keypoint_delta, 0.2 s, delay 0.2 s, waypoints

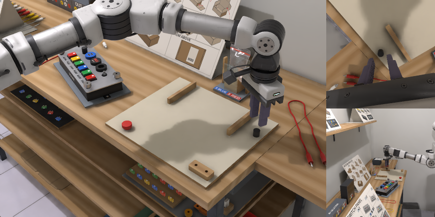R 215 665 842, 0 100 1, -38 -1 92, 29. Base. Camera 736, -2 60 80, 100 4 0

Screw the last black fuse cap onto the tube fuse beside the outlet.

R500526501501501499503501500 B500500500
